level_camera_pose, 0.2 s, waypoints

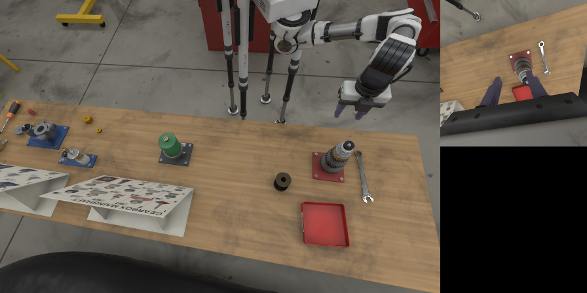R 331 619 378, 0 100 0, 98 0 -19, 52. Base. Camera 1715, -9 90 42, 99 10 0
R583655344500600500598500481052 B500500500

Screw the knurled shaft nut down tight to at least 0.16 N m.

done
